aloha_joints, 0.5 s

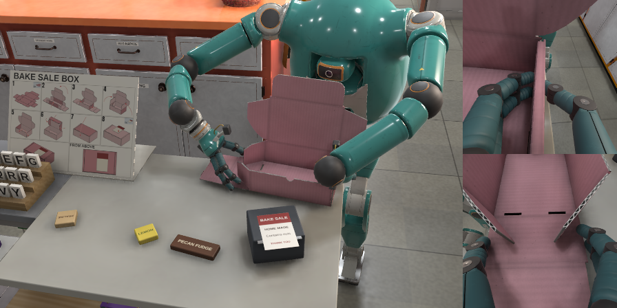R joints 58 63 -31 92 108 -74 21, 504 -181 787, -7 70 -71, 100 10 0, 126, tips 0 -79 143, 12 58 147, -12 72 146. L joints 103 32 -89 52 132 -109 -43, 445 90 796, -80 -6 -60, -9 100 3, 5, tips 0 7 144, 12 -14 147, -12 -16 145. Torso joints 390. Base. Camera 1544 290 1600, -75 -36 -55, -40 91 -5
[1.801, 0.565, -1.558, 0.901, 2.297, -1.910, -0.743, 0.04, 0.000, 0.007, 0.144, 0.012, -0.014, 0.147, -0.012, -0.016, 0.145, 1.019, 1.094, -0.549, 1.604, 1.889, -1.288, 0.374, 1.00, 0.000, -0.079, 0.143, 0.012, 0.058, 0.147, -0.012, 0.072, 0.146, 0.390, 0.000, 0.000, 0.000]

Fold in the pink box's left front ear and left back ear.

[1.786, 0.550, -1.559, 0.867, 2.310, -1.932, -0.757, 0.00, 0.000, -0.005, 0.138, 0.012, -0.004, 0.143, -0.012, -0.010, 0.143, 1.001, 1.109, -0.539, 1.630, 1.891, -1.276, 0.386, 0.74, 0.000, -0.055, 0.150, 0.012, 0.039, 0.147, -0.012, 0.057, 0.150, 0.389, 0.000, 0.000, 0.000]
